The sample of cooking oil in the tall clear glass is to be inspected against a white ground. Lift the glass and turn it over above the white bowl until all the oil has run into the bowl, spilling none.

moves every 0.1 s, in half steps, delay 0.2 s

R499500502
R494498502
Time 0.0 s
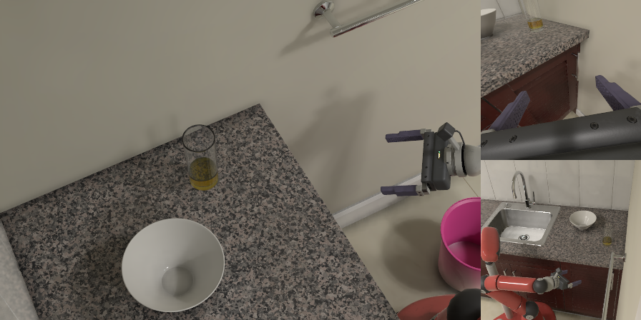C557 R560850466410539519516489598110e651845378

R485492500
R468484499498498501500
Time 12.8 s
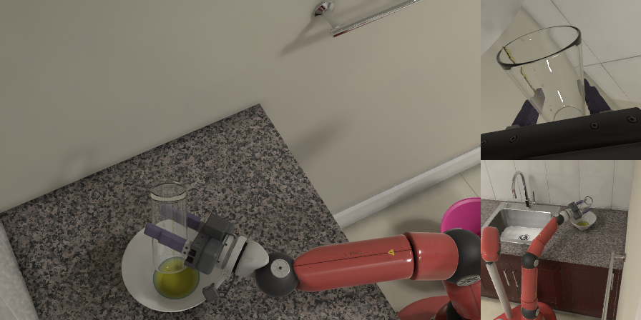C557 R450805412410482539475448418062e587833405

hold
hold
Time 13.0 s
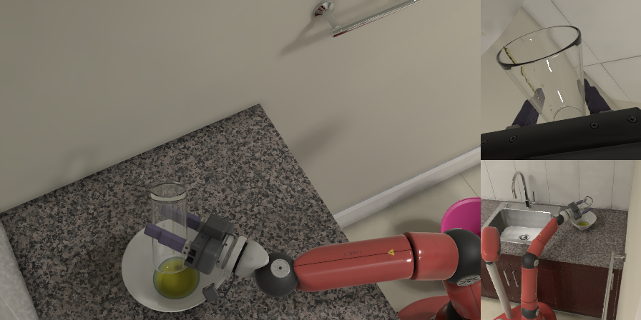C557 R450805412410482539475448418062e587833405

hold
hold
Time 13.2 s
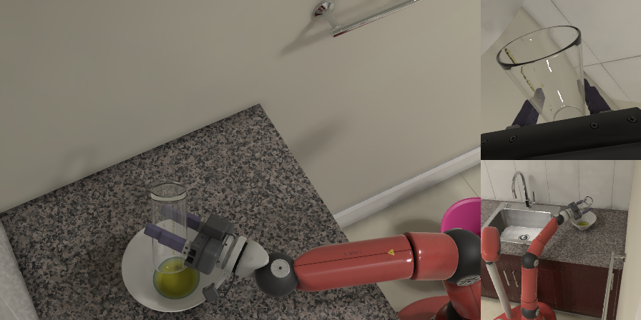C557 R450805412410482539475448418062e587833405

hold
hold
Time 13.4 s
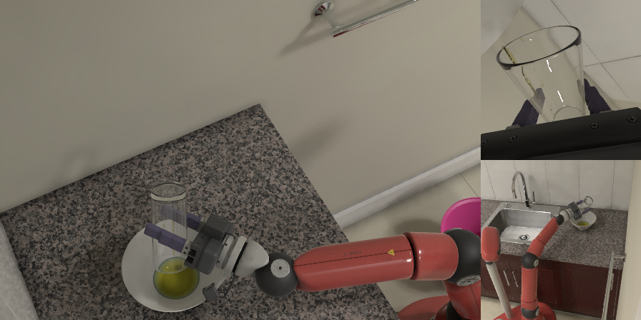C557 R450805412410482539475448418062e587833405

hold
hold
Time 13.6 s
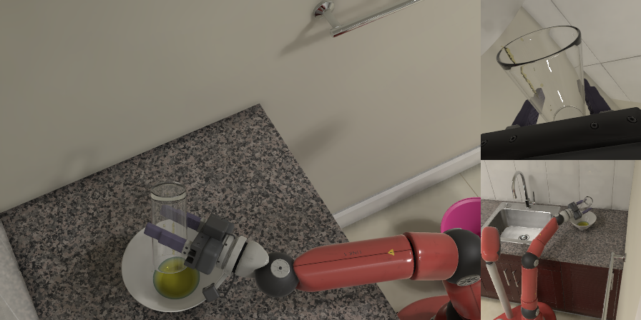C557 R450805412410482539475448418062e587833405

hold
hold
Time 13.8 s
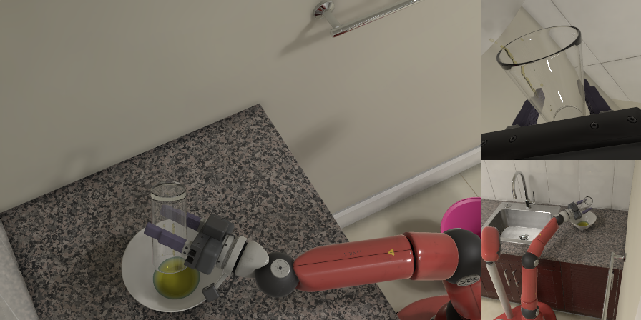C557 R450805412410482539475448418062e587833405

hold
hold
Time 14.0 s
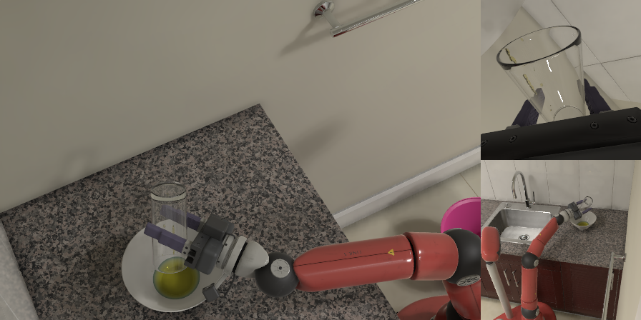C557 R450805412410482539475448418062e587833405

hold
hold
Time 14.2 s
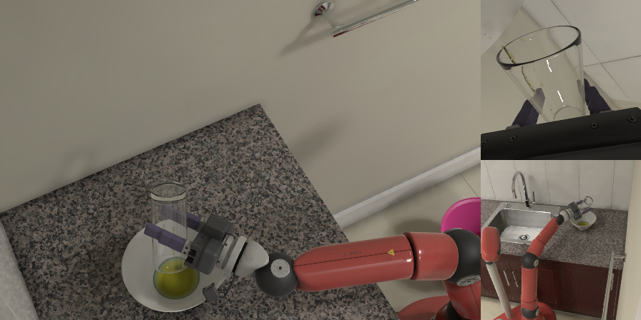C557 R450805412410482539475448418062e587833405

hold
hold
